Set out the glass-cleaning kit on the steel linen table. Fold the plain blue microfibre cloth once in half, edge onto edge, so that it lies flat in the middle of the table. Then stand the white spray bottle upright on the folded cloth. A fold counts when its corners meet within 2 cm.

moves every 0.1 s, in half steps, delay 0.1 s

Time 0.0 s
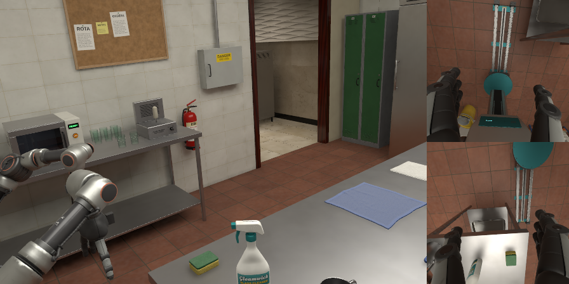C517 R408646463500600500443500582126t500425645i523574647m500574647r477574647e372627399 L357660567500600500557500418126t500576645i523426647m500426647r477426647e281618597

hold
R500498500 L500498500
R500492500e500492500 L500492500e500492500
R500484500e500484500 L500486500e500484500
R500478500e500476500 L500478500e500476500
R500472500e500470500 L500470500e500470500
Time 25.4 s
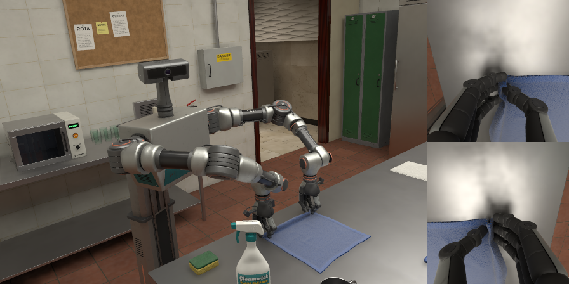C517 R538700569501600499444502583006t500475643i523500645m500498645r477496645e500598510 L594700608500600500556500417002t500515644i523506643m500495647r477505644e576600678

Rt500511497m500493497
Rr500498499
Rt500511497i500498500
hold
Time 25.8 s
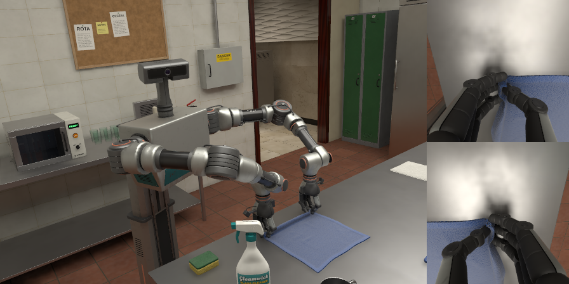C517 R538700569501600499444501583003t500478643i523494643m500499645r477493643e500598510 L594700608500600500556500417002t500515644i523506643m500495648r477505644e576600678

hold
R493496512i500498500 L492498514
R484490526 L483490527
R475490539t500511496 L477490540
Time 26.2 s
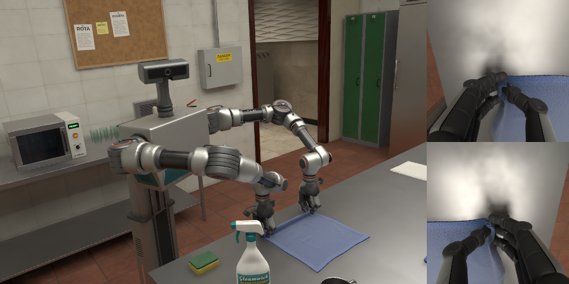C517 R537700570501600500444501583003t500479643i523493643m500499646r477493643e500598511 L594700609500600500556500417002t500515644i523506643m500495648r477505644e576600679

R468492547i500499499e508502515 L471494546
R471486541e504514509 L474488540
R480478528 L480476528
R496462503 L495462504
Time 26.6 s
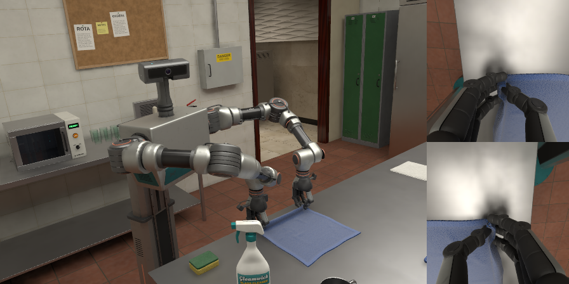C517 R531697579501600500444501583003t500479643i523492643m500500646r477493643e501598514 L588697618500600500556500417002t500515644i523506643m500495648r477505644e573598689

R511448483 L512448482m500514494
R524446463 L523444465
R532448449 L533446452e515474458
R539454439 L539454439
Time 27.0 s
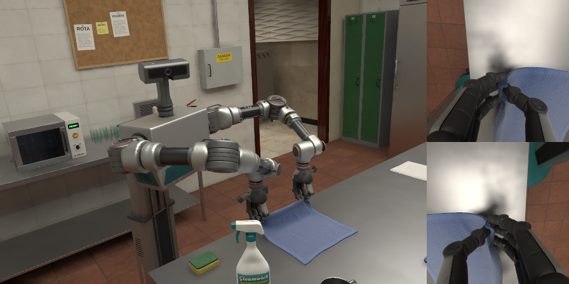C517 R532689578501600500444501583003t500479643i523492642m500500646r477493643e499592510 L589689617500600500556500417002t500515644i523506643m500495648r477505644e572595690

R544458435 L543458432
R541462436 L541462436
R535468446 L534470448
R520482470 L520482470
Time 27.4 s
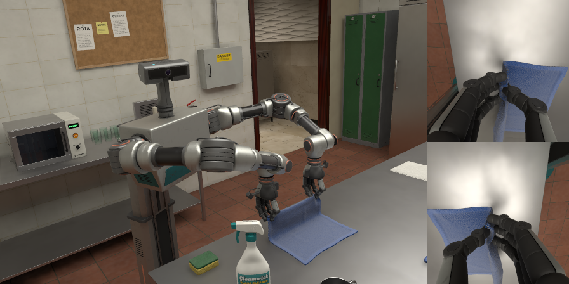C517 R542677563500600500444500583003t500479643i523492642m500500646r477493643e495588502 L599677602499600500556501417002t500515644i523506643m500495648r477505644e577591677

hold
L502500501
R499500502
hold
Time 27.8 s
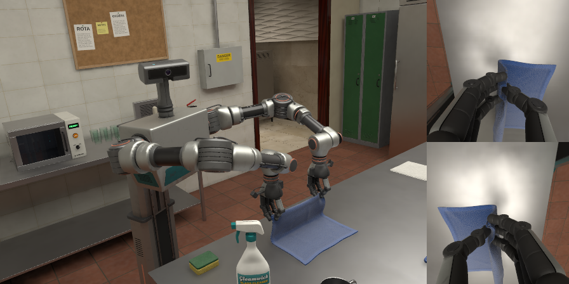C517 R545675559500600500444500583003t500479643i523492642m500500646r477493643e494588500 L601675598499600500556501417002t500515644i523506643m500495648r477505644e577591673

hold
hold
hold
hold
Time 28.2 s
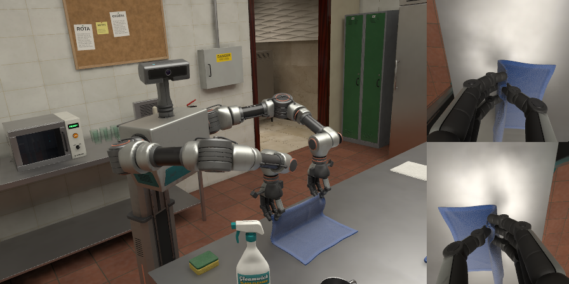C517 R545675559501600500444500583003t500479643i523492642m500500646r477493643e494588500 L601675598500600500556500417002t500515644i523506643m500495648r477505644e577591673

hold
hold
hold
Re502470510
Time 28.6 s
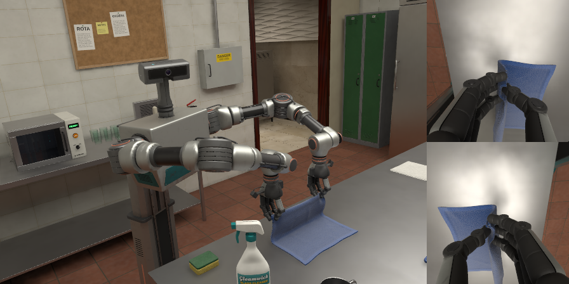C517 R545675559501600500444500583003t500479643i523492642m500500646r477493643e494588500 L601675598500600500556500417002t500515644i523506643m500495648r477505644e577591673

Re506442528
Re505432537
Re503436540
Re503440545
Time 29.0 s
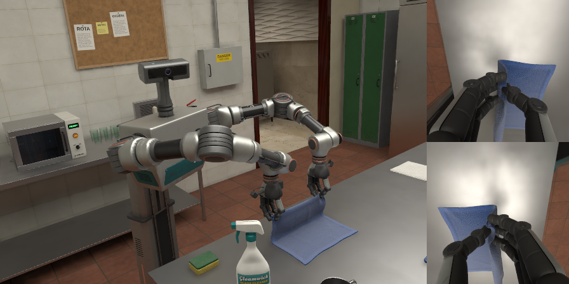C517 R545675559501600500444500583003t500479643i523492642m500500646r477493643e495578505 L601675598500600500556500417002t500515644i523506643m500495648r477505644e578590673

Re502450542
R501500498
hold
hold
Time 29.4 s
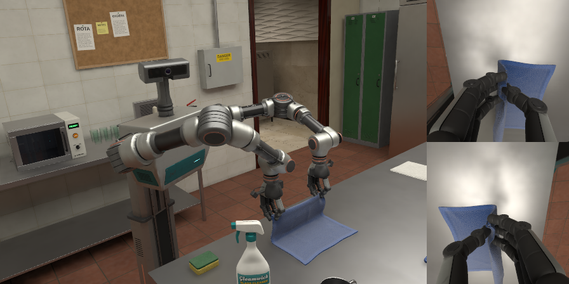C517 R545675559501600500444501583003t500479643i523492642m500500646r477493643e496568513 L601675598500600500556500417002t500515644i523506643m500495648r477505644e578590673

hold
hold
hold
R512500477e496516478 L512500477500498500500
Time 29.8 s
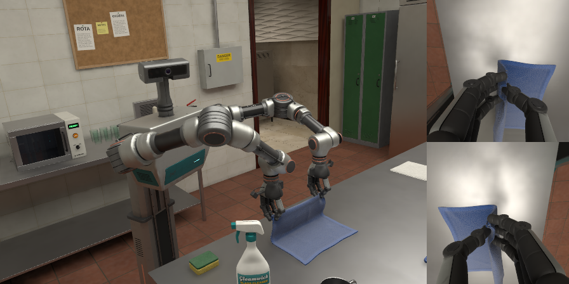C517 R545675559501600500444500583003t500479643i523492642m500500646r477493643e495568513 L601675598500600500556500417002t500515644i523506643m500495648r477505644e578590673

R525502452500498500500e492538455 L524504454
R532516440e492554448 L530518444500498500500
R534530441500498500500e495566454 L531532446500496500500
R532540449500498500500 L529540454
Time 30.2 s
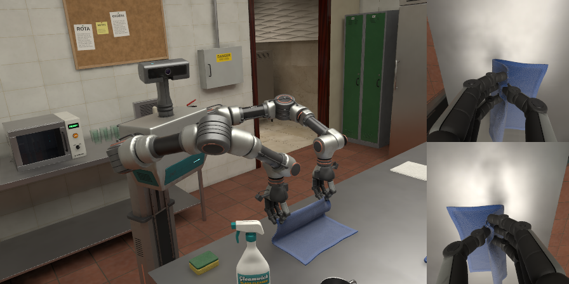C517 R549676551500600500443500582003t500479643i523492642m500500646r477493643e494575505 L606677591499600500557501418002t500515644i523506643m500495648r477505644e579592664

R529546459500498500500 L527546462499498497500
R529548463498498499500e503560490 L528548465
R530548461498498499500e499566488 L529548463498498499500
R528548460e500550496 L527544462
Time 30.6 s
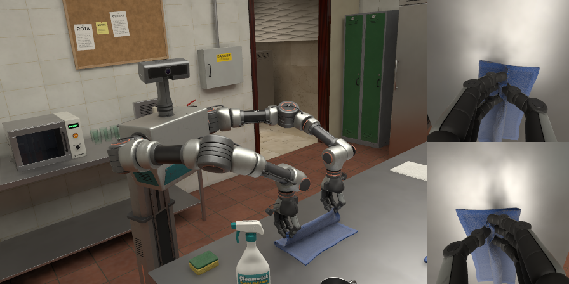C517 R555685542500600501442499581003t500479643i523492642m500500646r477493643e495589501 L611685582500600500558501419002t500515644i523506643m500495648r477505644e580598652

R523542465501498498500 L522536467
R517530477 L516526479499498497500
R511518488498500499500 L509518487
R506508494 L506508494
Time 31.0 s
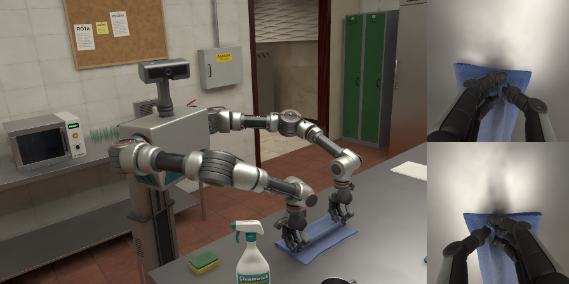C517 R561695534500600501441499580003t500479643i523492642m500500646r477493643e495599500 L617695574499600500559500419002t500515644i523506643m500495648r477505644e579605642

L501504498
hold
hold
hold
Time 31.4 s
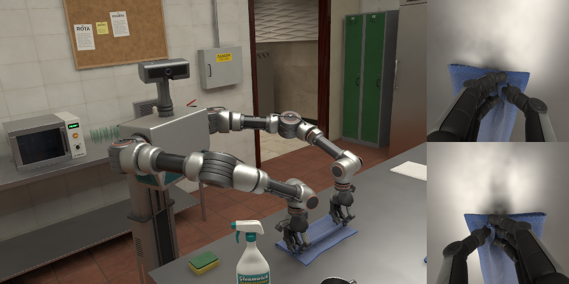C517 R562696533500600500441500581003t500479643i523492642m500500646r477493643e495600501 L618696573500600500560500420002t500515644i523506643m500495648r477505644e579606640

L502500501
R502502501t500509497i500504501m500496497r500503500 L503502499t500488495i500497501m500510496r500498500
R503504499t500504500i500516504m500508500r500514503 L501504498t500497498i500486503m500498498r500487502
R502504496t500499502i500526504m500519501r500525503 L501504498t500506501i500477504m500487499r500477503
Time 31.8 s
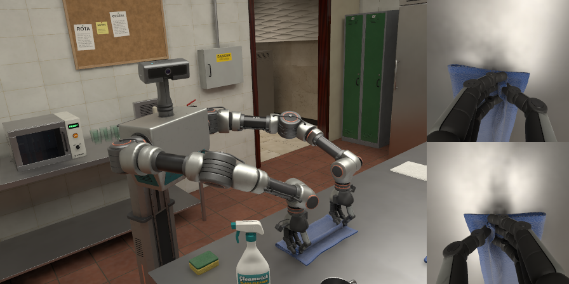C517 R562696533500600500441500581003t500479643i523492643m500500646r477494643e495600501 L618696573500600500560500420002t500515644i523506643m500495648r477505644e579607640

R504504493t500497502i500521503m500520501r500521502 L506504494t500508501i500481502m500485499r500481502
R507504490t500495502i500517501m500516501r500517501 L508504489t500510501i500483501m500485499r500483501
R513504484t500497501m500508501 L512504482t500506501m500492500
R518504475m500503500 L515504476m500497500
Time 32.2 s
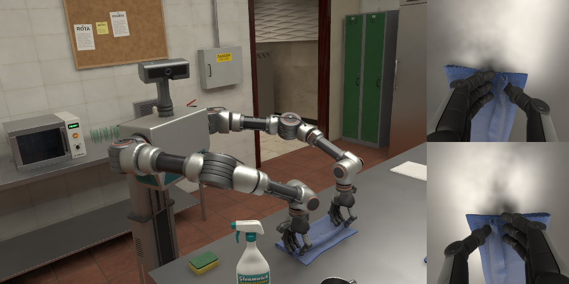C517 R563697531500600500441500581022t500479645i523516646m500519647r477516646e495601501 L619697572500600500560500420021t500520645i523485646m500481647r477484646e579608638

R520504470 L520502472497500496500
R523502469 L522500467
R523500469 L522498467498500495500
R521500468 L523498469497500494500
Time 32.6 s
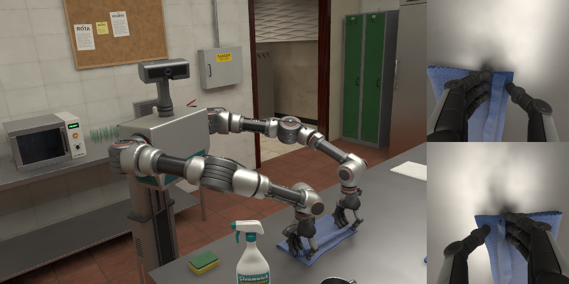C517 R568698525500600500441500581027t500477645i523521646m500522647r477521646e496605502 L623697566501600499560498420027t500523645i523479646m500478647r477479647e577611630

R522498467 L523498469497500494500
R520490470 L520492472497500496500
R506468494 L505468491
R488444518 L490444515502500501500
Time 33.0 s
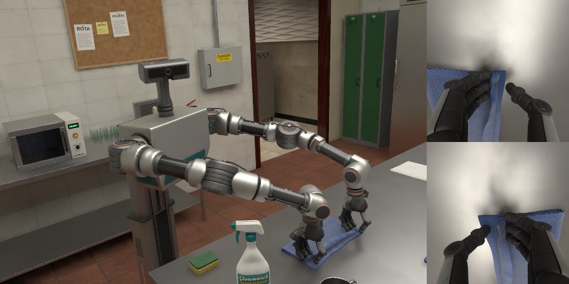C517 R572697519500600500441500581027t500477645i523521646m500522647r477521646e496608504 L627697560505600497559495420027t500523645i523479646m500478647r477479647e574613622

R480434530 L482434529503500504500
R480440528 L480440530503500506500
R488464514 L487464516
hold
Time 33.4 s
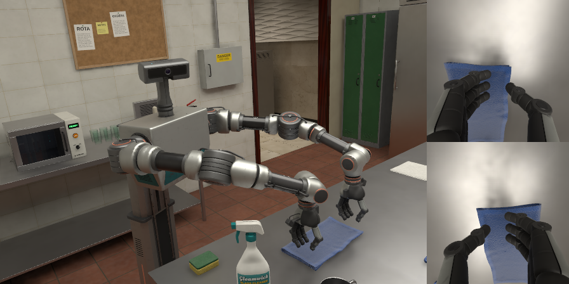C517 R569684524501600500441501581027t500477645i523521646m500522647r477521646e495597500 L625684564503600498560497420027t500523645i523479646m500478647r477479647e578604631

hold
hold
R486464509 L488500496500514500500t500503500i500497500m500498500r500497500
R468426517500502500500 L475500491500528500500t500508500i500491500m500492500r500492500
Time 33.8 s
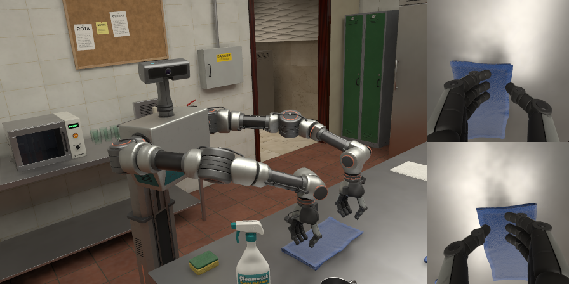C517 R569683523500600500441500581027t500477645i523521646m500522647r477521646e494596499 L624683564502600499559498420027t500523645i523479646m500478647r477479647e578603631

R461408518500504500500 L469498486500534500500t500514500i500486500m500487500r500486500
R459406517502504501500 L470498484500534500500t500517500i500482500m500483500r500483500
R460404515502504501500 L472500485500534500500t500519500i500481500m500481500r500481500
R460404515499504502500e468424488 L474502486502532501500t500520500i500481500m500481500r500481500
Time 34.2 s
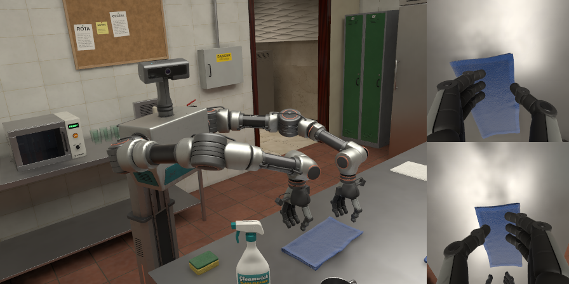C517 R561665527501600500443500582027t500477645i523521646m500522647r477521646e489581494 L619682561502600499539498408049t500534645i523467646m500467647r477467647e578602632

R458402519499504502500e468426492 L474500486502532501500t500521500i500481500m500480500r500481500
R458402519501504503500e465432493 L471500487500534500500t500520500i500481500m500481500r500481500
R457402518502506501500 L471500487500534500500t500521499i500481500m500484500r500485500
R457404513 L474500486500532500500t500520499i500485500m500483499r500483499
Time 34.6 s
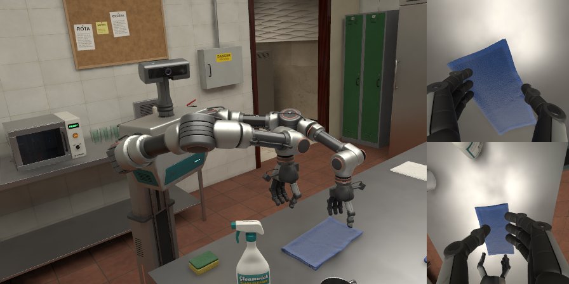C517 R552644531501600500445501583027t500477645i523521646m500522647r477521646e482565491 L612683558501600499514499401094t500556646i523444647m500444647r477444647e578601631

R449408507501504503500 L472500485500532500500t500514499
R438416497501506503500 L472500485502532501500t500507500i500493500m500492500r500491500
R430426483501508503500 L472500485502532501500t500504500m500497500r500496500e497492489
R420438471501508503500 L470500484500532500500t500502500m500499500
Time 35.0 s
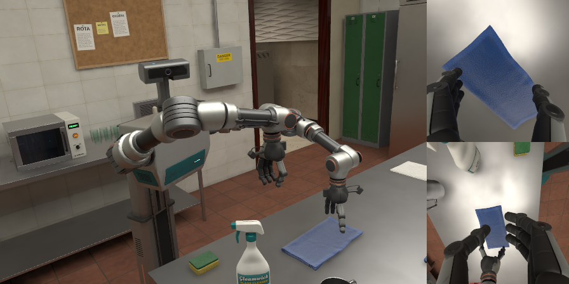C517 R541624533501600500448500586027t500477645i523521646m500522647r477521646e471552488 L606683555501600499489499401126t500574645i523429647m500427646r477427646e578601630

R413454458502508501500 L470500484500534500500
R411466450501508503500 L472500485500534500500
R411474446499510502500 L472500485500532500500
R412480444499510502500 L474502486502532501500
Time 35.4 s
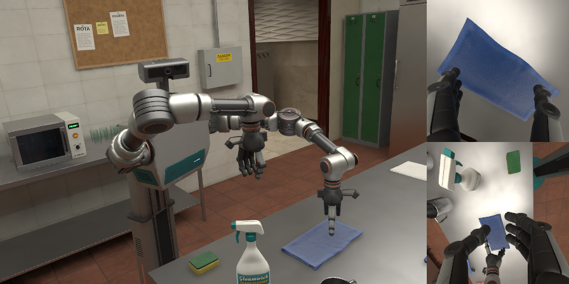C517 R523613524501600500453500589027t500477645i523521646m500522647r477521646e454546478 L600683552501600499464500407126t500576645i523426647m500426647r477426647e577600628

R412480444501508503500e402500463 L471502487502532501500
R412480444501508503500 L471500487500532500500
R410480443499508502500 L472498485500534500500
R412482444499510502500 L472500485502534501500
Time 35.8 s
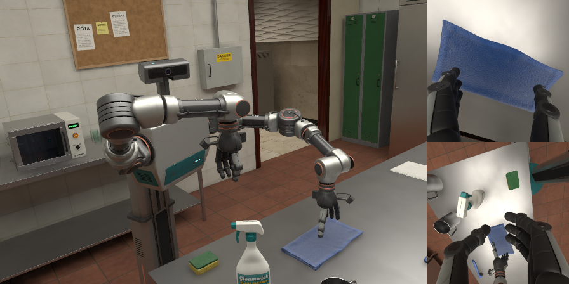C517 R504608512501600500459500591027t500477645i523521646m500522647r477521646e432546469 L594683549501600500443500418126t500576645i523426647m500426646r477426647e577600626

R417484447501508503500 L472502485502532501500
R428486452501506503500 L475500487499530502500
R459492471499504502500 L484500492499518502500
R487498491 L494500499500506500500
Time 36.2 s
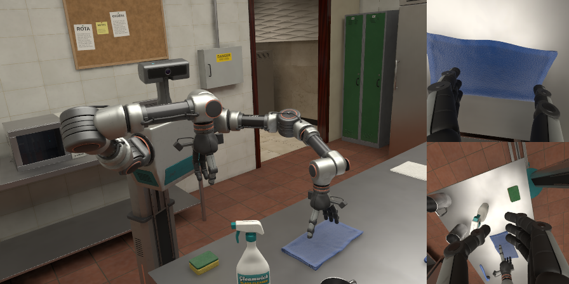C517 R486605501501600501465500594027t500477645i523521646m500522647r477521646e411552463 L588683545500600500424500435126t500576645i523426647m500426646r477426647e576600624

hold
L504502502
hold
hold
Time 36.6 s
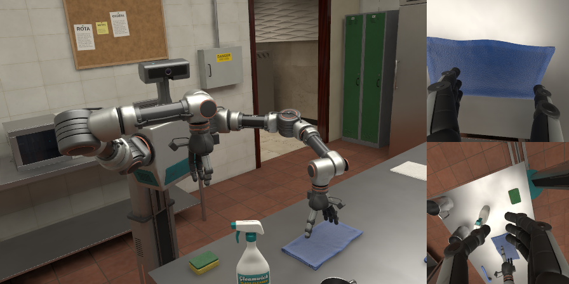C517 R484604500500600500465500594027t500477645i523521646m500522647r477521646e410552463 L587683545500600500422500437126t500576645i523426647m500426646r477426647e576600624

R496500498
L498498499
hold
R501500498
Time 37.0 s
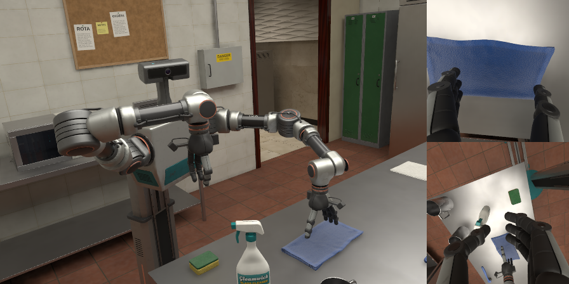C517 R484604499500600500465500594027t500477645i523521646m500522647r477521646e409552463 L587683545500600500422500437126t500576645i523426647m500426646r477426647e576600624

hold
hold
hold
L503500504 B500500498
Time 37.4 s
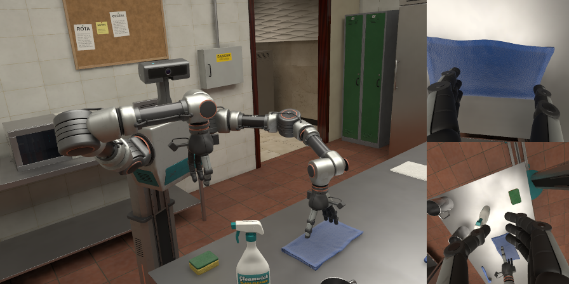C517 R484604499500600500465500594027t500477645i523521646m500522647r477521646e409553463 L587683545500600500422500437126t500576645i523426647m500426646r477426647e576600624

L504502509500498500500 B500500496
L505500512 B500500495
L506500514500498500500 B500500493
L507500517500496500500 B500500491
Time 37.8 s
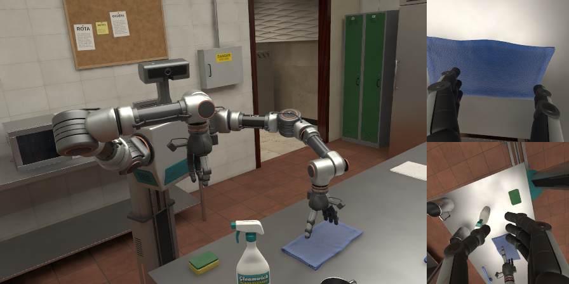C517 R483604499500600500466500594027t500477645i523521646m500522647r477521646e408553463 L587683545500600500422500437126t500576645i523426647m500426646r477426647e576600624

L508500523500494500500 B500500490
L511500526 B500500488
L512500529500496500500e508490523 B500500487
L514500530500494500500 B500500485
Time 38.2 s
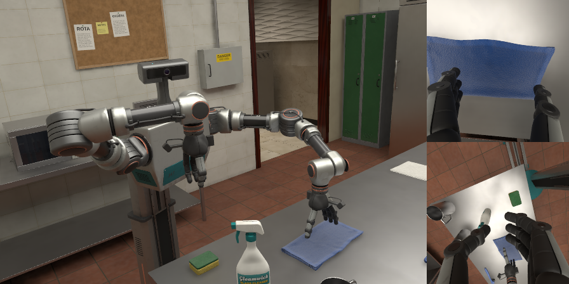C517 R480604497500600500469500595027t500477645i523521646m500522647r477521646e403553464 L587683545500600500422500437126t500576645i523426647m500426646r477426647e578599624

L515498535500492500500 B500500484
L516500538502492501500 B500500482
L517500541502492501500 B500500481
L516500542500492500500 B500500480
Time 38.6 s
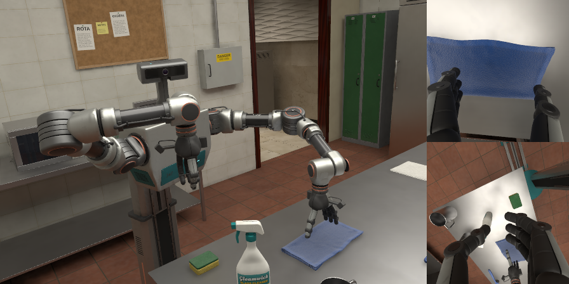C517 R474604495500600500474500597027t500477645i523521646m500522647r477521646e396552466 L587683545500600500423500437126t500576645i523426647m500426646r477426647e581598624

L518500543500492500500 B500500480
L520500547500492500500 B500500479
L519500549500492500500 B500500477
L519500549500490500500 B500500477
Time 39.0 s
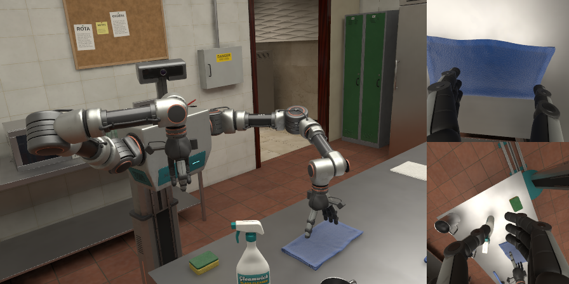C517 R467604493500600500480500598027t500477645i523521646m500522647r477521646e387552468 L587683545500600500423500437126t500576645i523426647m500426646r477426647e584597624

L521500550500490500500 B500500477
L521500550502490501500 B500500476
L520500552502490501500 B500500476
L520500552500490500500 B500500476
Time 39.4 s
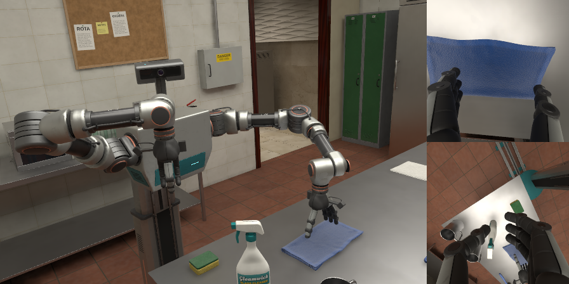C517 R458604491500600500487500599027t500477645i523521646m500522647r477521646e377552472 L587683545500600500423500437126t500576645i523426647m500426646r477426647e587596623

L520500552500492500500e507492551 B500500476
L521500550500492500500e506490548 B500500476
L519500549500490500500 B500500477
R500500500 L519500549502490501500 B500500477
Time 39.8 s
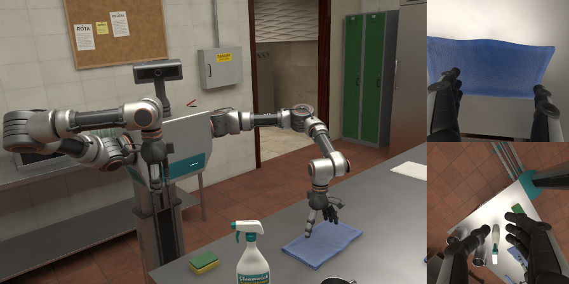C517 R450604490500600500495500600027t500477645i523521646m500522647r477521646e368552477 L587683545500600500422500437126t500576645i523426647m500426646r477426647e590595623

L520500547502492501500 B500500478
L518500546500492500500 B500500478
L519500544500492500500 B500500479
L517500541500492500500 B500500480
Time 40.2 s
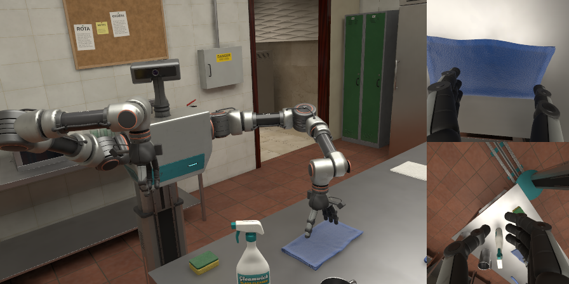C517 R441604489500600500502500600027t500477645i523521646m500522647r477521646e359552482 L587683545500600500422500437126t500576645i523426647m500426646r477426647e592595623

L515500540500492500500 B500500482
L514500537500492500500 B500500483
L515500535500494500500 B500500484
L515500531500494500500 B500500485
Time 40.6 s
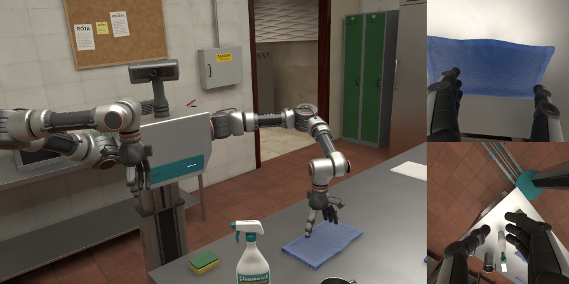C517 R434604489500600500507500600027t500477645i523521646m500522647r477521646e351552486 L587683545500600500423500437126t500576645i523426647m500426646r477426647e594595623

L513500527502494501500 B500500486
L510500524502496501500 B500500488
L509500521500496500500 B500500490
L507500517 B500500492
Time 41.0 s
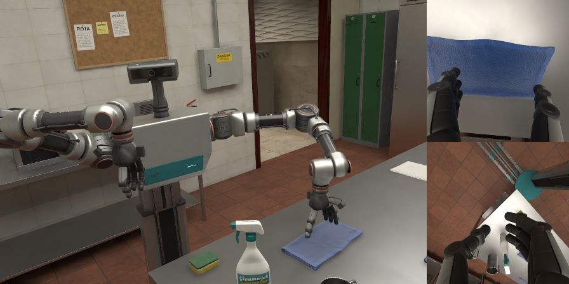C517 R429604489500600500512500599027t500477645i523521646m500522647r477521646e346552490 L587683545500600500423500437126t500576645i523426647m500426646r477426647e594595623

L506500514500498500500 B500500493
L505500512500498500500 B500500494
hold
L501500503 B500500499
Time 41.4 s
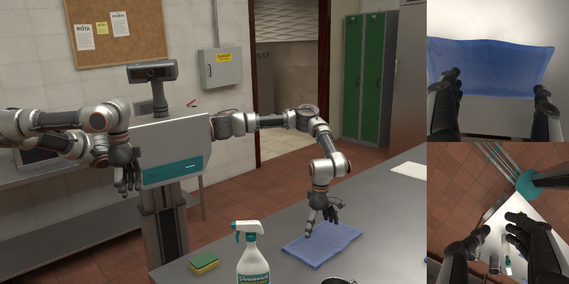C517 R427604489500600500514500599027t500477645i523521646m500522647r477521646e344552492 L587683545500600500422500437126t500576645i523426647m500426646r477426647e595596623

hold
hold
L500532500
L501562498501500498500
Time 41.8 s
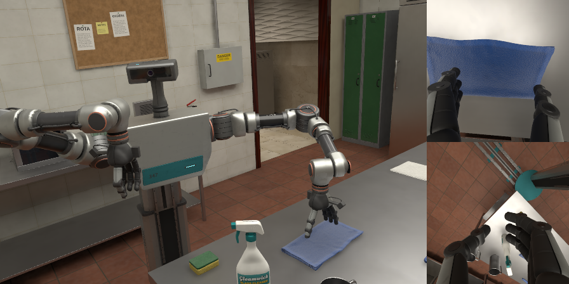C517 R427604489500600500514500599027t500477645i523521646m500522647r477521646e344552492 L587683545500600500422500437126t500576645i523426647m500426646r477426647e595596623

L501566498
L498556499
L497540501
L500526500
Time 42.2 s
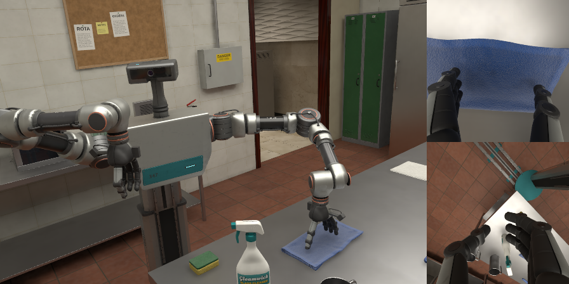C517 R427604489500600500514500599027t500477645i523521646m500522647r477521646e344552492 L587696545500600501422501437126t500576645i523426647m500426646r477426647e595600619

L503514504
L506506506
L514504512
L525502520t500499500
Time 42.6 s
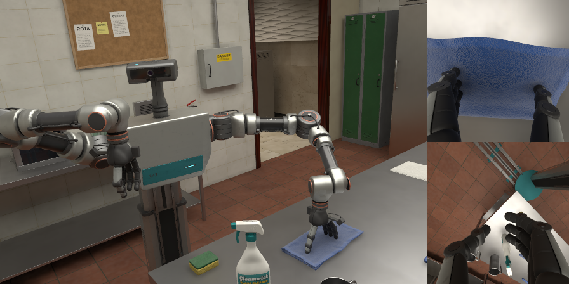C517 R426604489500600500514500599027t500477645i523521646m500522647r477521646e344552492 L587699545501600500422501437126t500576645i523426647m500426647r477426647e595602618

L535502532
L545504540m500499500
L551502545500502500500
L555502550t500498500i500501499
